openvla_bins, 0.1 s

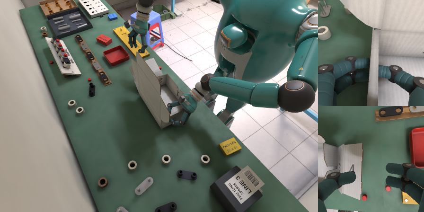R -113 -280 938, -25 79 57, -55 -60 59, 45, tips 0 -32 129, 12 30 131, -12 30 131. L 49 66 828, -67 70 26, -51 -69 52, 4, tips 0 14 129, 12 -7 131, -12 -7 130. Base. Camera 751, -1 -57 -82

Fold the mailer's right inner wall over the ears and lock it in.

129 131 125 128 127 129 91 128 128 128 128 128 128 128 128 128 128 128 128 128 128 128 0 128 128 128 128 128 128 128 128 128 128 128 128
